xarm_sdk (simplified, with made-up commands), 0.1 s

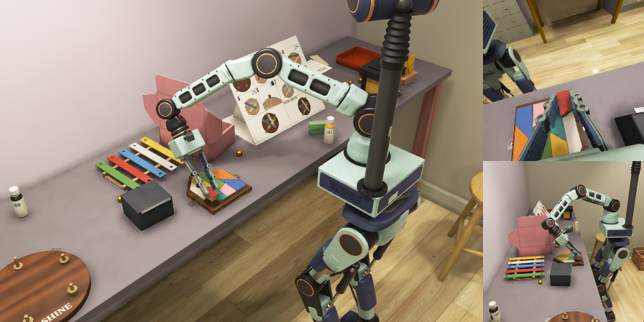R 351 409 86, -65 2 -76, 2 100 2, 28. Base. Camera -663 1219 1124, 59 -56 -59, -70 -71 -2
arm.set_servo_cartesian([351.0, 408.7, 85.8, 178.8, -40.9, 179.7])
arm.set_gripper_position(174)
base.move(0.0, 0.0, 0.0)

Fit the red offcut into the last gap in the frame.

arm.set_servo_cartesian([350.5, 408.7, 84.2, 178.8, -41.0, 179.7])
arm.set_gripper_position(0)
base.move(0.0, -0.1, 0.0)
